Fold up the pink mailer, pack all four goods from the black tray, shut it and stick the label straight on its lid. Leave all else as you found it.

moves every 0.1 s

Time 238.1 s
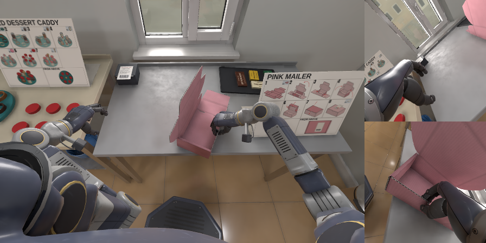C557 R541655336498600501409498541000t516541623i525552625m506553624r490542556l478542551e597617258 L419629331508594533477534409062t515492625i524415625m507414625r490460566l479461560e456634255 E510557

R488500498500501500500e499499502
R477500497500502500500
R473500497500502500500
R472500497501502500500
R472500497501503500500
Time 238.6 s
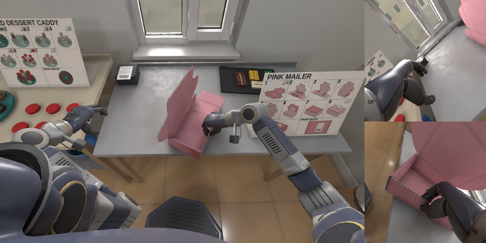C557 R530655334498600501410498544000t516541623i525553625m506553624r490542556l478542551e594617260 L419629330508594533477534409062t515492625i524415625m507414625r490460566l479461560e456634254 E510557

R473500496500505500500
R473500495500508500500
R473500494500511500500
R473500493500512500500 L500500499
R474500493501512500500e488507501
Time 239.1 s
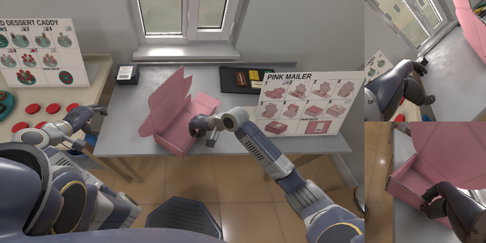C557 R515655332499600501418498558000t516541623i525552625m506553624r490542556l478542551e587621261 L419629330508594533477534409062t515492625i524415625m507414625r490460566l479461560e456634254 E510557

R474500493501512500500
R473500493500513500500
R474500493500513500500
R475500493501512500500
R477500494501512500500
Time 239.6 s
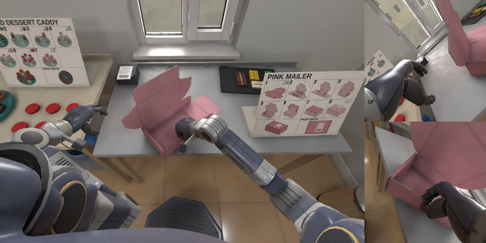C557 R501655328499600502435498576000t516541623i525552625m506553624r490542556l478542551e579624262 L419629330508594533477534409062t515492625i524415625m507414625r490460566l479461560e456634254 E510557

R477500495500513501500
R478500495500513500500
R478500494500513500500
R477500495500513500500
R477500495500513500500
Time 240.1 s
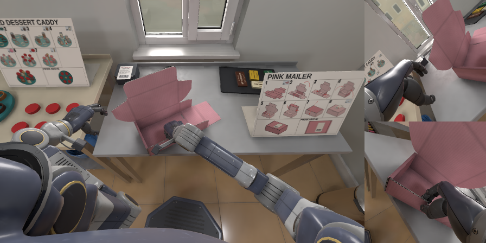C557 R488655326499600502455498589000t515541623i525552625m506553624r490542556l478542551e568625267 L419629331508594533477534409062t515492625i524415625m507414625r490460566l479461560e456634254 E510557

R478500495500512500500
R480500496500512500500
R480500497500513500500
R481500498500513500500
R481500498501513500500
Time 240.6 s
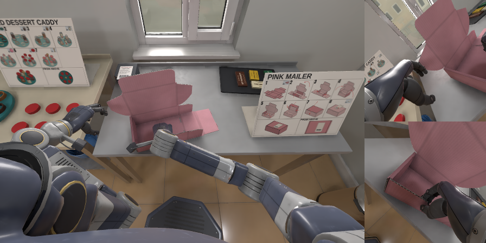C557 R476655324500600501478499598000t515541623i525552625m506553624r490542556l478542551e556622275 L419629331508594533477534409062t515492625i524415625m507414625r490460566l479461560e456634254 E510557

R481500498501513500500e477490512
R481500497500512501500e476489512
R483500498500511501500
R490500498500507500500
hold
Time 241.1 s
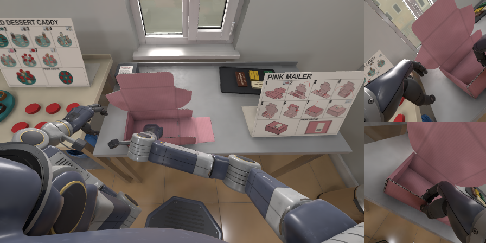C557 R467655324500600502499498600000t515541623i525552625m506553624r490542556l478542551e544617280 L420629330508594533477534409062t515492625i524415625m507414625r490460566l479461560e456634254 E510557

hold
R501500499m498482489r500501499
Rt504527487i496488495m499486493r500501500 Lt500497500i500505500m500504500
Rt501510497i498496499m499495498 Lt500489500i500512500m500512500
Rt500499500i500501500m501501500r500499500 Li500512500m500512500
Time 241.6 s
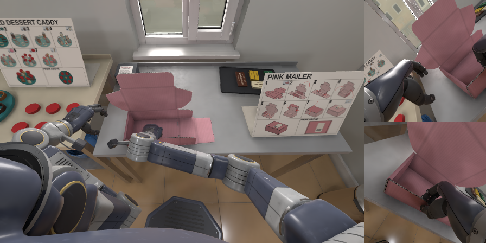C557 R467655324500600502499498600000t514540624i525552625m503553625r490543556l478542550e544617280 L420629331508594533477534409054t515488625i524420625m507419625r490460566l479461560e456634254 E510557

Rt501498500i500502500m503502500 Lt500490500i500510500m500511500
Rt501498499i501503499m501503499 Lt500497500i500505500m500505500
Rt500497500i501504500m501504500 Lt499497500i500503500m500503500
Rt500491500i500510500m501509500r500498503l501498502 Lt500500499i500501500
Rt500492501i499509501m500508501r500499506l501498505 Lt500494499i500503500m500504499r500500499l500500499
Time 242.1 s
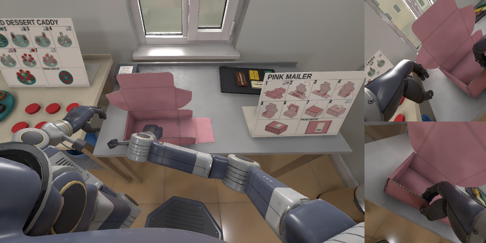C557 R467655323500600502499498600009t515535624i526558625m507560625r490541557l478541551e544617279 L420629330508594533477534409034t515479625i524430625m506430625r490460566l479461560e456634254 E510557

Rr500499505 Lt500497500i500501500m500501500r499500500l501500500
Ri499502500l500499506 Lt500495499i500502499m500502499
Rr500501504 Lt499500500i500499500m500498500r500500501
Rl500500503 Lt500501500
Rr500500502
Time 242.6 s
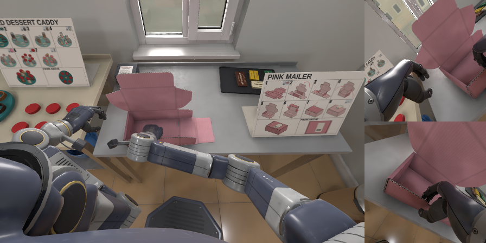C557 R467655323500600502499498600020t515529624i524564625m506565625r490541564l478539559e544617279 L420629330508594533477534409030t515475624i524431625m506431625r490460566l479461560e456634254 E510557

Rr500500502l501500501 Li500499500
R501497499t500496500i499505500m500504500r500499501
R500485499500499500500t500495500m500505500
R499472498499497500500
R499467498498496500500
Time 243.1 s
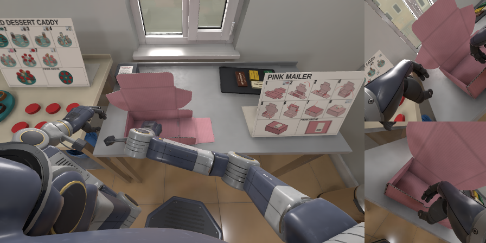C557 R466647323500600501496499600030t515525624i523569625m506569625r490540566l479539559e543616281 L420629330508594533477534409031t515476624i524430625m506430625r490460566l479461560e456634254 E510557

R502468499499495500500t500499500 L502500498500499500500
R516477502502490501500 L510504491497495500500
R532485506505486501500 L518506483494490501500
R540488506506484501500e545513487 L522506480493489502500
R540488506506484502500e545512483 L524507482493489501500
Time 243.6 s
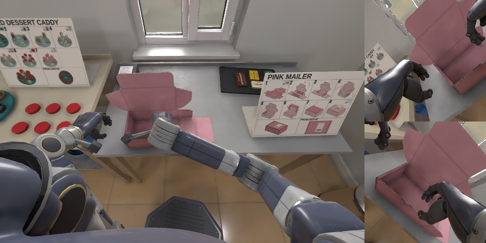C557 R480636326497600508473492596030t515524624i523569625m506570625r490540566l479539559e556618280 L427632324503597525491525404031t515476624i524430625m506430625r490460566l479461560e454632235 E510557

R537490508506484502500e541511479 L526508487494490501500
R535492510506483501500 L529507491496492501500
R532493512504483501500 L533506496497494500500
R529494513503483502500 L537505500497496499500
R528496514502483502500 L538504502497497500500
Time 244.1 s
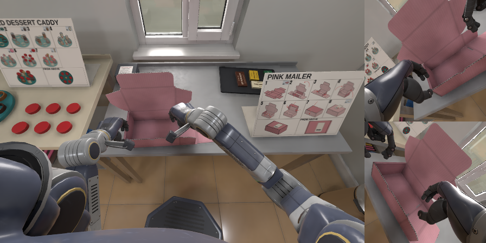C557 R497632333490599514444483581030t515524624i523569625m506570625r490540566l479539559e575622269 L445636321500599517503517402031t515476624i524430625m506430625r490460566l479461560e449626218 E510557

R528497514502483501500 L537504502498497500500
R527497515502483501500 L537504503498497500500
R525496514502484501500 L534504502498497500500
R516497508502490501500 L520502501
L506500500
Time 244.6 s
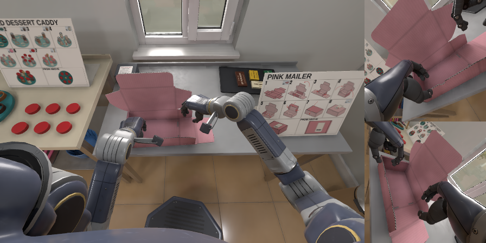C557 R509631340484598514426479564030t515524624i523569625m506570625r490540566l479539559e585619267 L460638322499599514507514401031t515476624i524430625m506430625r490460566l479461560e444628223 E510557

hold
hold
hold
L500500499
Rt504501500i501505501m500501500
Rt527513498i502523500m500512503r500499504l500500501
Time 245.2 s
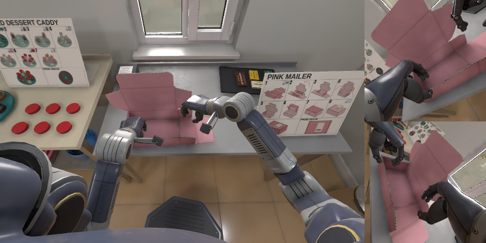C557 R509631340484598514426479564032t518525625i524573626m506570626r490540566l479539559e586619267 L460638322499599514507514401031t515476624i524430625m506430625r490460566l479461560e444628223 E510557

Rt547534486i503551490m500542502r498508534l499500514
Rt546552469i502557480m499560492r494550554l492520540
Rt521560457i501544477m498565475r492594532l482562537
Rt494550461i500521485r492594496l480577511
Rt485529478i500508493m499519485r499556477l487558488
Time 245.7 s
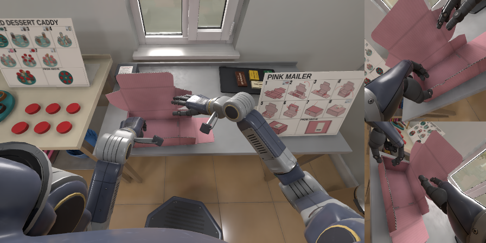C557 R509631340484598514426479564031t565598577i526638603m504649606r481635607l460606598e586619267 L460638322499599514507514401031t515476624i524430625m506430625r490460566l479461560e444628223 E510557

Rt489511493i500501499m500503497l497520490
Rt498496507i501493506m500476516r502494505l500503498
Rt494488514i502484513m500419516r503446522l503482511
Rt486482517i502479515m501395477r506403498l512439507
Rt477482513i502483510m501423441r507410454l518424474
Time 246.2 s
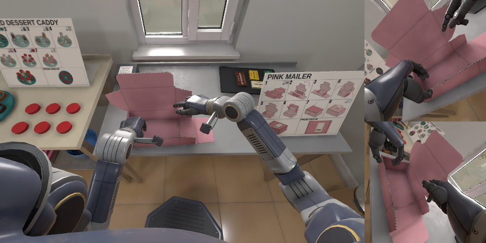C557 R509631340484598514426479564000t547589591i529621616m505551605r483561612l467572604e586619267 L460638322499599514507514401031t515476624i524430625m506430625r490460566l479461560e444628223 E510557

Rt481488506i501489506r510453441l513446453
Rt490493502i500492504r502491462l508483461
Rm500500494l503499486
Rt500497500m500500498r499501495l501501495
Rt500498500i500499500l501501496 L507503499498500500500t500498500
